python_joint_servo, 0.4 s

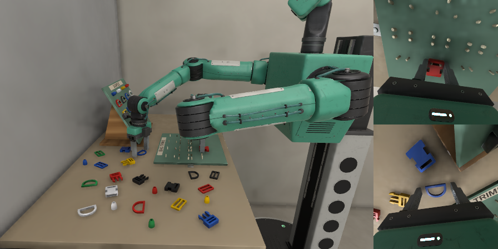R joints 92 13 -113 68 -79 70 -100, 695 -54 13, 0 0 -100, -46 -89 0, 71. L joints 81 8 -98 107 79 -84 100, 423 -81 23, 0 0 -100, 0 -100 0, 37. Torso joints 580. Base. Camera 493 850 453, 0 -95 -33, -100 -1 2
right.servo_j([1.607, 0.224, -1.971, 1.185, -1.383, 1.219, -1.746])
right.gripper.move(0.071)
left.servo_j([1.419, 0.133, -1.711, 1.862, 1.374, -1.467, 1.752])
left.gripper.move(0.037)
torso.move(0.580)
base.move(0.000, 0.000, 0.000)

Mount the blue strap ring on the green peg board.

right.servo_j([1.607, 0.226, -1.970, 1.187, -1.382, 1.220, -1.746])
right.gripper.move(0.039)
left.servo_j([1.418, 0.132, -1.712, 1.860, 1.374, -1.468, 1.751])
left.gripper.move(0.000)
